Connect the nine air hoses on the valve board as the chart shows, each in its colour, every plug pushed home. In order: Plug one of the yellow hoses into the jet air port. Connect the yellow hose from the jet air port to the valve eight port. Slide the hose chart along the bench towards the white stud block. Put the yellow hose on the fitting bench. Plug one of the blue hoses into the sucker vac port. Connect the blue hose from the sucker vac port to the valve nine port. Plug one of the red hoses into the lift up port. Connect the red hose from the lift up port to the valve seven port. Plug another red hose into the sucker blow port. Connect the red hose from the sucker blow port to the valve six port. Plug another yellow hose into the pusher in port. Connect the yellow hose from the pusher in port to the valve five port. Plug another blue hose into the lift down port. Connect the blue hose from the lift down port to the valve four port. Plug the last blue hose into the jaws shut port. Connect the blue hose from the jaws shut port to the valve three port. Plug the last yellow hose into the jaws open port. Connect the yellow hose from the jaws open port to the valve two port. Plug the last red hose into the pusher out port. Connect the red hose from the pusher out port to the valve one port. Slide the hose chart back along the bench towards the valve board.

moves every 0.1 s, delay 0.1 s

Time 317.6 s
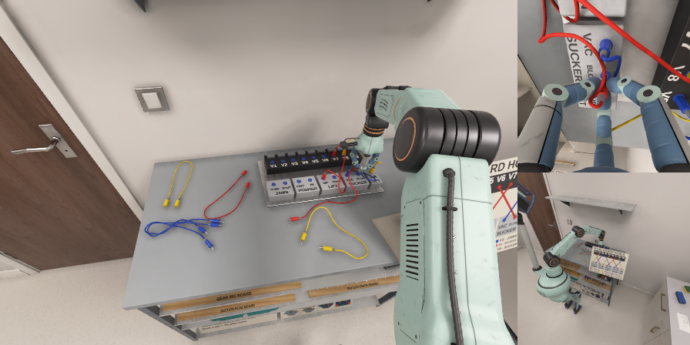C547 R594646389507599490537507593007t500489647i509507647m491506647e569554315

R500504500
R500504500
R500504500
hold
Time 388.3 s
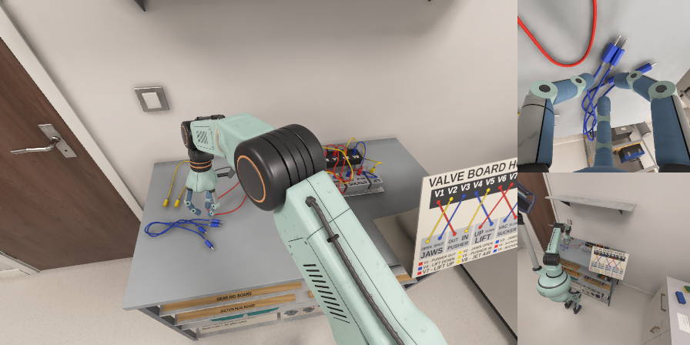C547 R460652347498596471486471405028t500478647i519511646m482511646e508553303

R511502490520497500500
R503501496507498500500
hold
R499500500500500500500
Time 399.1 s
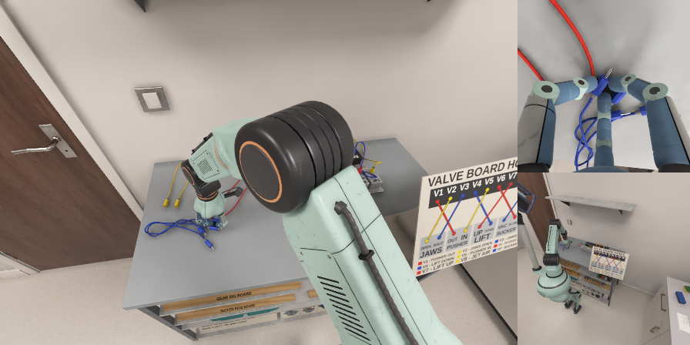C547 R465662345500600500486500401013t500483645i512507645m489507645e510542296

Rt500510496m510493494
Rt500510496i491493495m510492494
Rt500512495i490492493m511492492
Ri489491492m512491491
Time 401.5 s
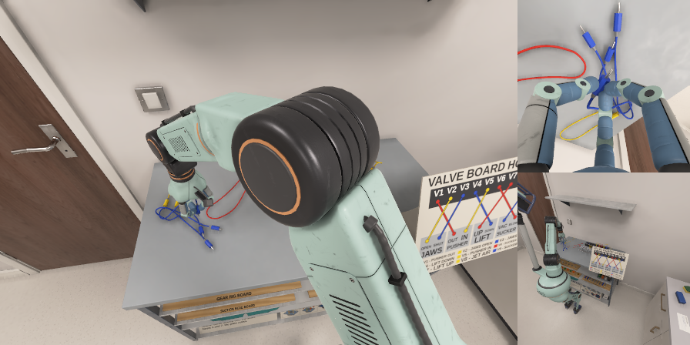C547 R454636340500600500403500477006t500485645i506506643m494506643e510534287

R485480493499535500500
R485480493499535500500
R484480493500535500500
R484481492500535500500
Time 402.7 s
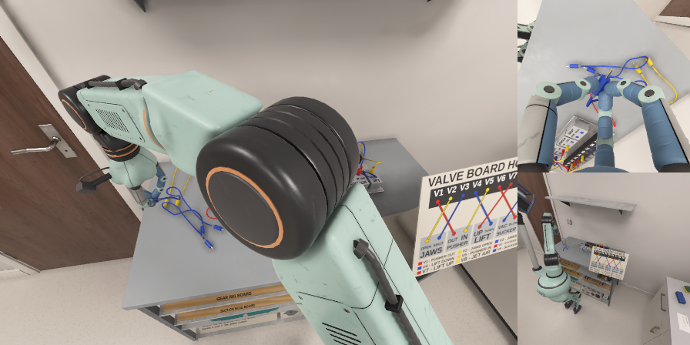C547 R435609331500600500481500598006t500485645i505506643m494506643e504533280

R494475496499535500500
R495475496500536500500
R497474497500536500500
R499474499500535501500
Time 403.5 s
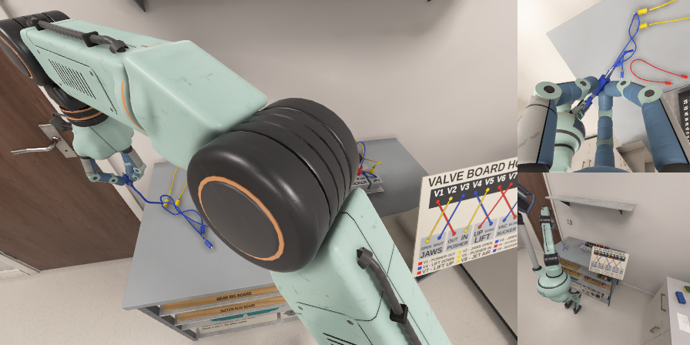C547 R432587329497600502576501565006t500485645i505506643m494506643e505531277

R511453502502510503500
R512449503502503502500
R511454503
R506476502501500500500
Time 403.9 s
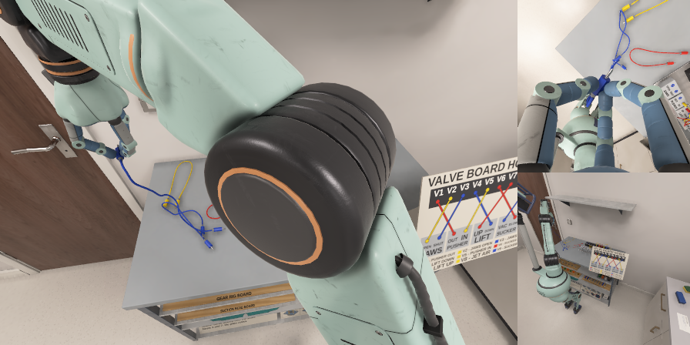C547 R436568330492600506587504548006t500485645i505506643m494506643e508528276

R501495501500500500500
hold
Ri489490491
hold
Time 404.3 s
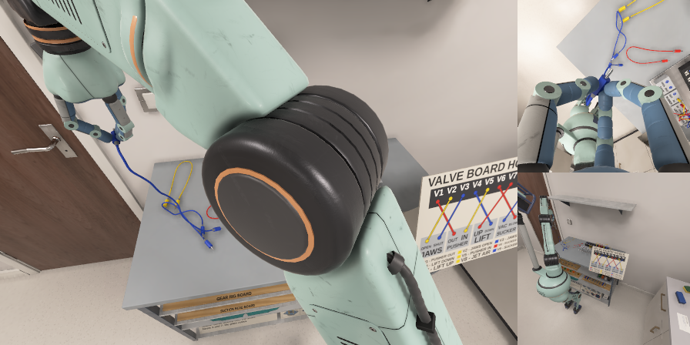C547 R437562330492599507587504548006t500485645i505506643m494506643e507529276

R500500500
hold
hold
hold
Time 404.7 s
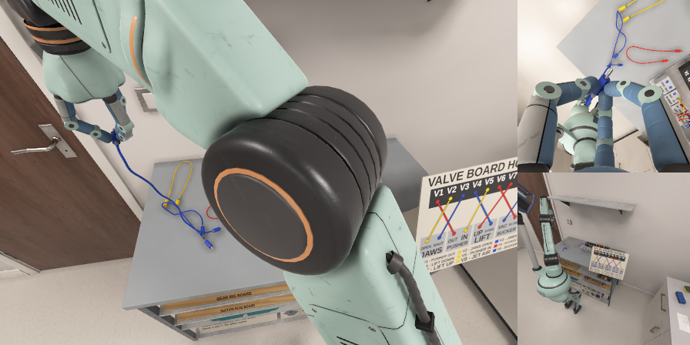C547 R437562330492599507587504549005t500485645i505506643m494506643e507529276

hold
hold
hold
hold
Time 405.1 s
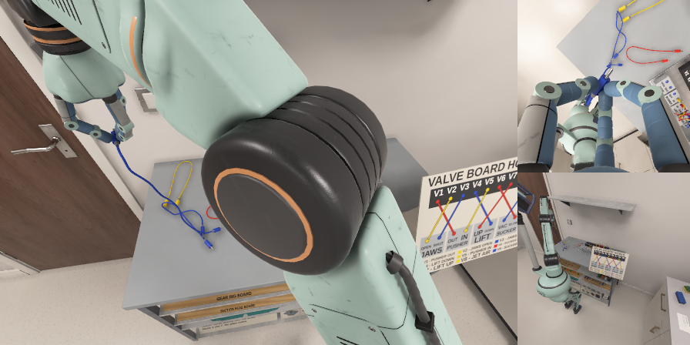C547 R437562330492599507587504549005t500485645i505506643m494506643e507529276

hold
R519511501501494499500
R538523501502489498500
R549526500502487498500
R548526500502486498500
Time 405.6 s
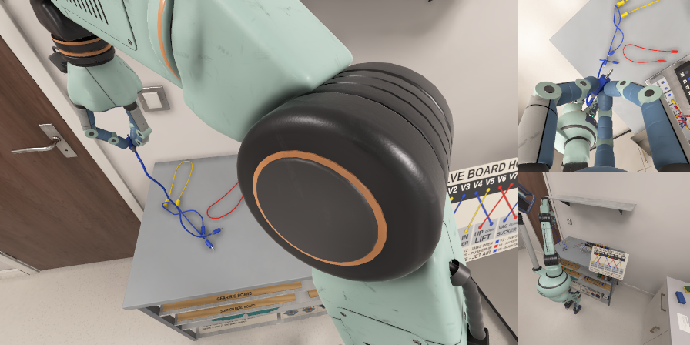C547 R445567331493599507583502556005t500485645i505506643m494506643e516522273

R545528501502486497500
R545528501502486497500
R545528502501486497500
R545529503501486497500
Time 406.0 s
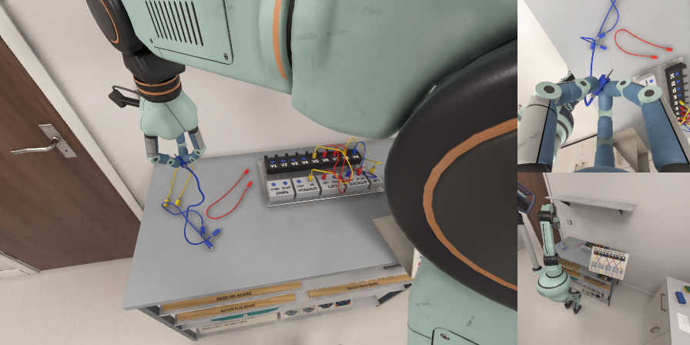C547 R465579331494599509570498572005t500485645i505506643m494506643e532513265

R543530506501487497500
R542531508501487497500
R540533511501486497500
R539534513501486497500
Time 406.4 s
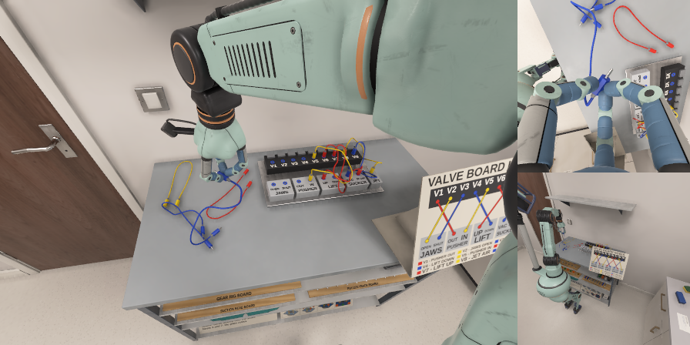C547 R484592333496600509554495584005t500485645i505506643m494506643e540511261

R537535514501487497500
R536536515501487496500
R536536517501487496500
R536535519501486497500
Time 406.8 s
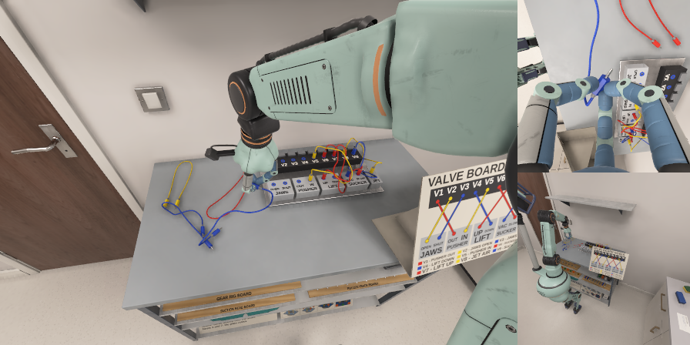C547 R501607339498600509535492593005t500485645i505506643m494506643e542511264

R534535521501486497500
R531533525501487497500
R526532532501487497500
R520530538501487497500
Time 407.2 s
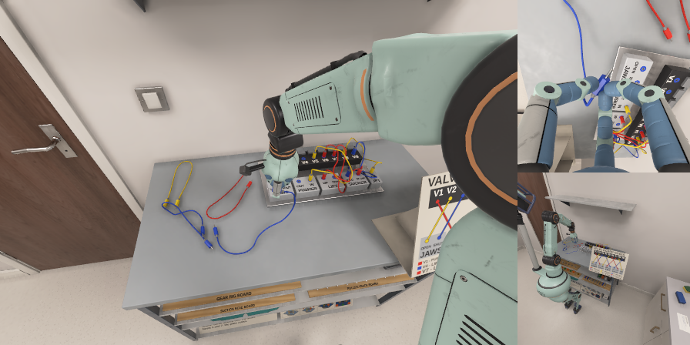C547 R516622348500600509515491598005t500485645i505506643m494506643e542514273

R515532539501487497500
R511536537501487497500
R506542527500487497500
R502545516500487498500
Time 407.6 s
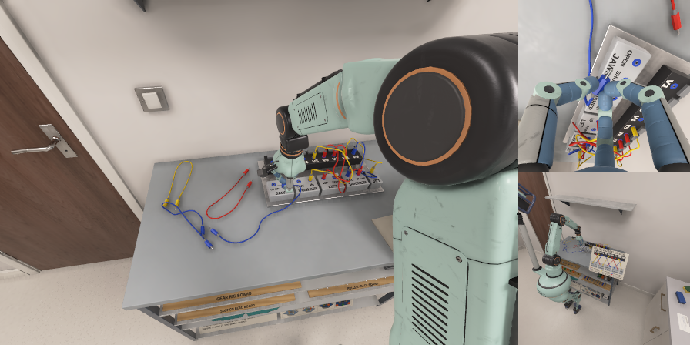C547 R523637364502600510495491599005t500485645i505506643m494506643e540524289

R500529507501492499500
R500510501
hold
hold
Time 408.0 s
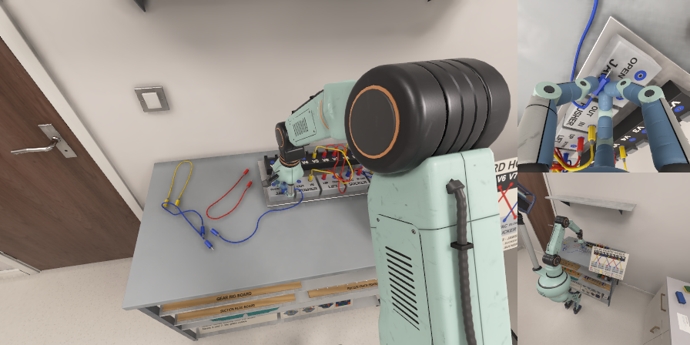C547 R524649368502600510482491598005t500485645i505506643m494506643e539531297

hold
R499502501m512490491
R498503501501501501500t500509496i494493495m507493495
Rt500502500i503499500m497499500
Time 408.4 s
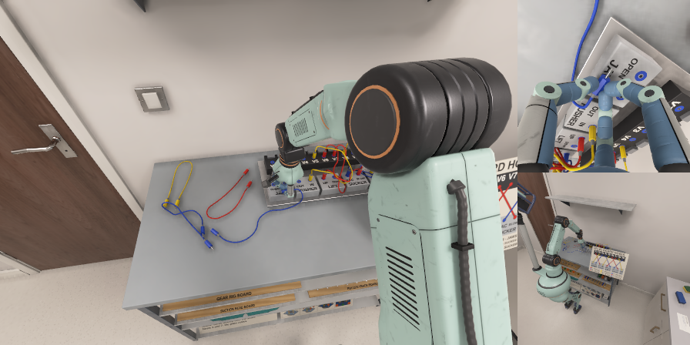C547 R524650368502599510483491598005t500485645i505506643m494506643e539531297

R500500499501500502500t500497502i510503503m490503503
R501500498506498509500t500496502i511503503m490503503
R502501497512497517500i510503503m491503503
R504501497513497518500t500497501i507502503
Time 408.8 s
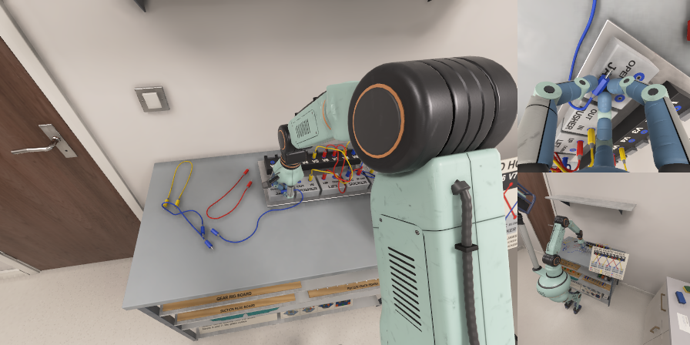C547 R523650368496599514483485597015t500482646i512508645m488508645e541529296

R505500498510497515500t500499500i503501501
R503500499508496514500i500499500
R502500499508496513500t500501500m501500500
R503501499509494515500t500501500i499499500
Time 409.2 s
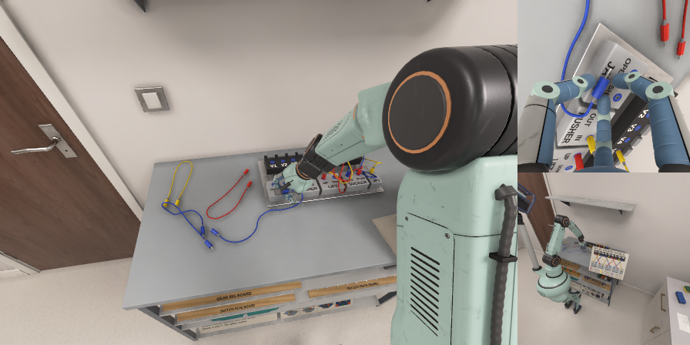C547 R524650367472592528484466593024t500480647i518510647m483510647e547526293

R503502498511492519500i499500500
R504502499513490521500m500499500
R504503500514488523500
R504503500515485524500m499499500
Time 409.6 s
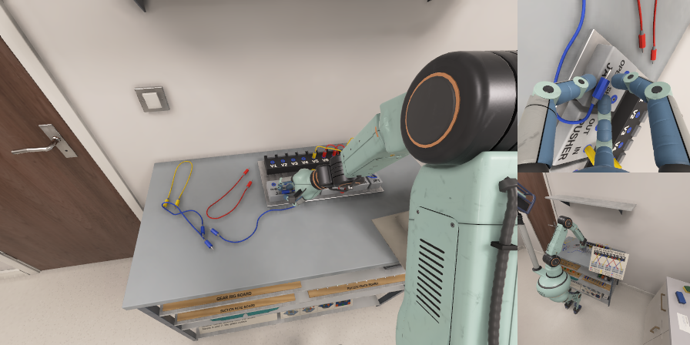C547 R524650366447576537486449585022t500481647i517509647m484510647e554529297

R504504499515483523500
R504504498514482522500
R503505498514480522500
R502506497512482519500
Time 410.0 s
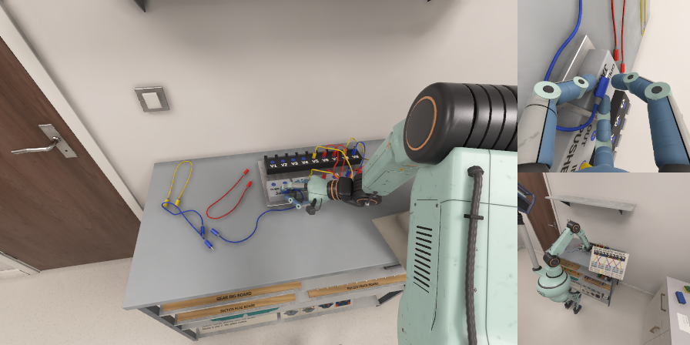C547 R525651366418546534489428569022t500481647i516510647m484509647e566543309

R501504497507489511500
R500501498
hold
hold
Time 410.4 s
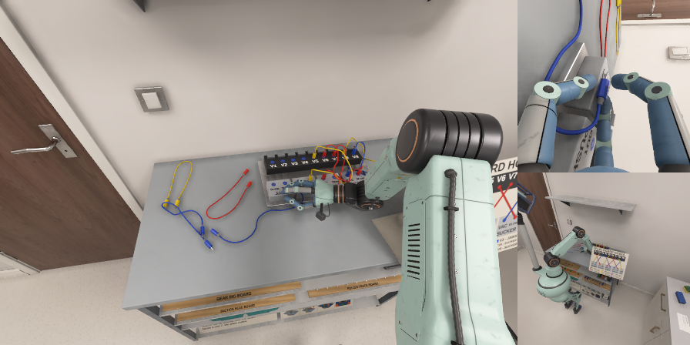C547 R526651365407527524491419558022t500481647i516510647m484509647e571555316

hold
hold
hold
Rt500506500i495497500m504498500
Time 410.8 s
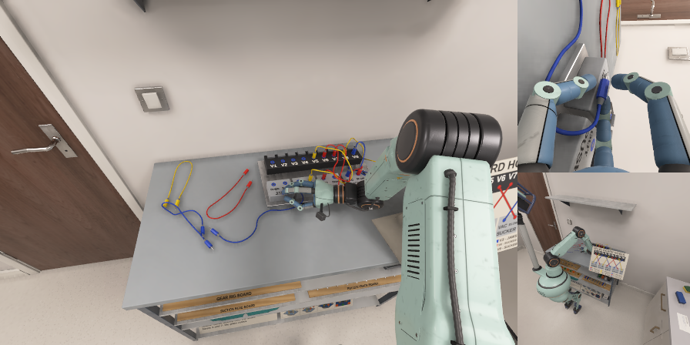C547 R526651365407527524491419558022t500481647i516510647m484509647e571555316

hold
Rt500506500m505497500
Rt500506500i495497500m505497500
Rt500501500i495497500m501499500
